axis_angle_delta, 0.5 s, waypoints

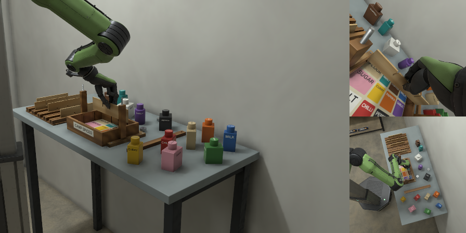R 209 -479 113, -29 -17 -94, 39 -92 5, 0, tips 15 39 124, 23 53 125, 7 53 125, -10 43 55. Base. Camera -1227 -124 557, 87 -39 -32, -40 -92 4

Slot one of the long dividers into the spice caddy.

position: 0.0 0.0 -1.1; rotation: 0.99 0.13 -0.01 0.1; thumb: 0.1 1.3 -0.5; index: -0.1 -0.6 -0.2; middle: -0.1 -0.6 -0.3; ring: 0.0 0.0 0.0
base: 0.0 0.0 0.0
